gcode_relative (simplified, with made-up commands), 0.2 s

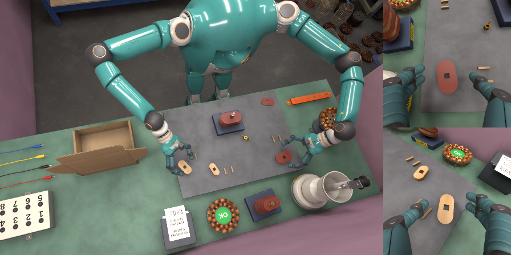R 561 -307 59, 67 38 -64, 62 -76 19, 72, tips 0 -45 145, 12 44 147, -12 44 146. L 615 141 66, 5 -58 -81, -99 7 -12, 86, tips 0 52 146, 12 -51 147, -12 -51 146. Base. Camera 742 -404 1062, -31 15 -94, 23 97 8

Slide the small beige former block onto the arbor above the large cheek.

T1 G91 G1 X2.2 Y1.6 Z-13.6 A0.0 B0.0 C0.5 S48.5
T1 M100 (thumb) 0.0 8.0 0.0
T1 M100 (index) 0.0 -8.0 0.0
T1 M100 (middle) 0.0 -8.0 0.0
T2 G91 G1 X0.0 Y0.0 Z0.0 A0.0 B0.0 C0.0 S86.0
